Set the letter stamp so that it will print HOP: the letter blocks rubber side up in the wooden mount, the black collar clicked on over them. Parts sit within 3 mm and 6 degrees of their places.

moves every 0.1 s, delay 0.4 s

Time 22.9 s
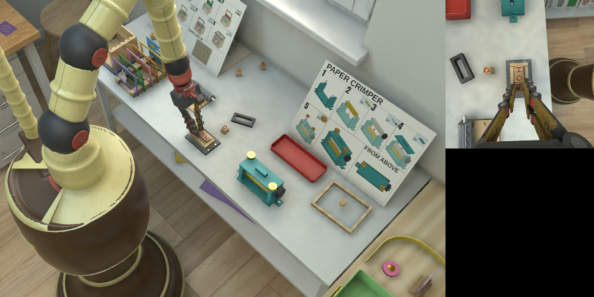C556 R474866518520596479427500431017e444698511

R499499499500500500510
R499499499500500500509
R500499498
R500499498
hold
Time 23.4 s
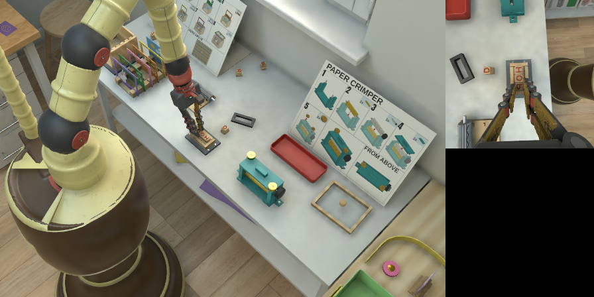C556 R474866518520596479427500431017e444698511

hold
R500497499500500500529
R500486499
R502475499500499500500
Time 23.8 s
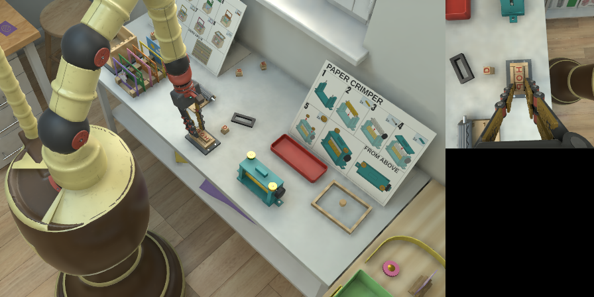C556 R474866518520596479427500431026e444698512

R515472505501496500500
R529477511500492500500
R543485518500488500500
R548492520500486500500
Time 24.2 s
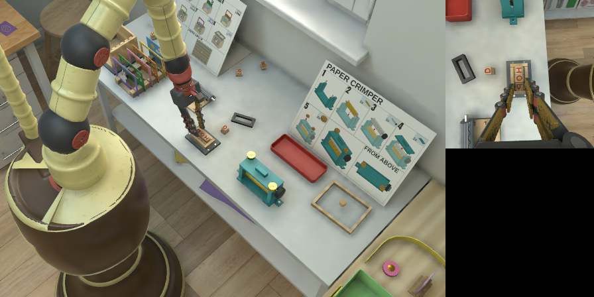C556 R474863518520596479427500431026e444697511

R550498521500485499500
R549502520500485499500
R544508518500486499500
R539513516500487499500
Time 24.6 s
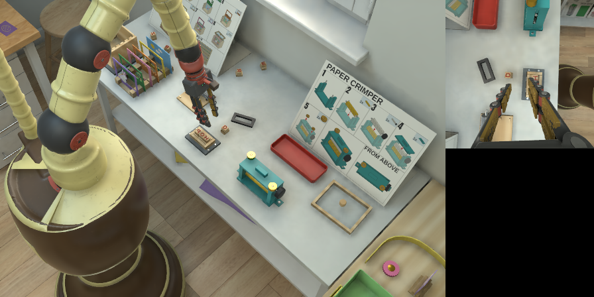C556 R487855524522596482437500422045e445691505

R529516512500490499500
R519516508501492499500
R508510503
hold
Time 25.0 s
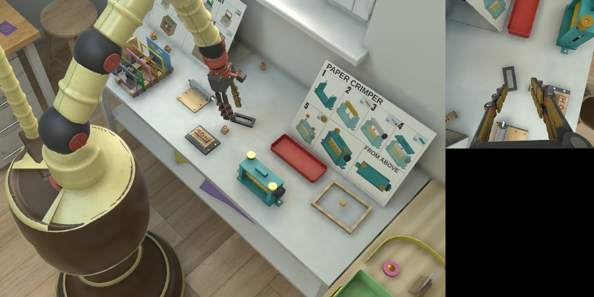C556 R507858532525596486455499411055e454697506

hold
hold
hold
hold
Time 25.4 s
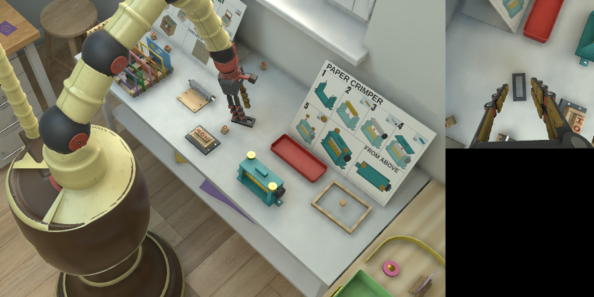C556 R515864535527596489463500407055e460704508

R500507499500500500494
R500515500
R500518500
R500516500
R499511498
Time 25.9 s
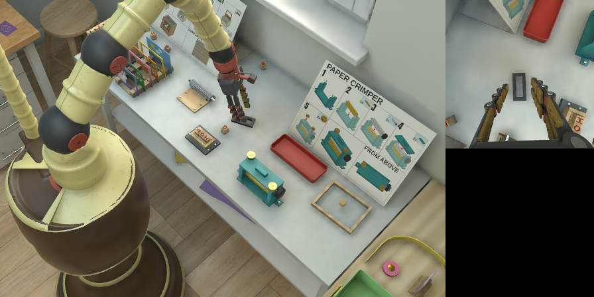C556 R514863535527596489463500407055e460704508

R499507498
hold
hold
hold
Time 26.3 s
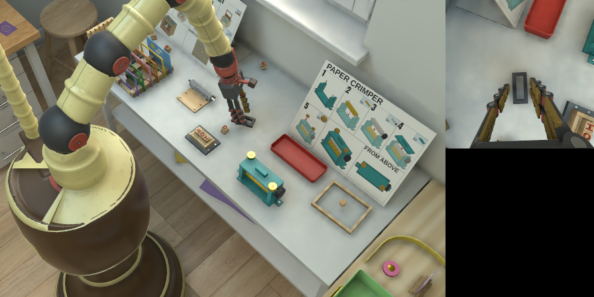C556 R515871536527596489463500407049e462710510

R499499498500500500460
R499499499500500500460
R499499499500500500460
hold
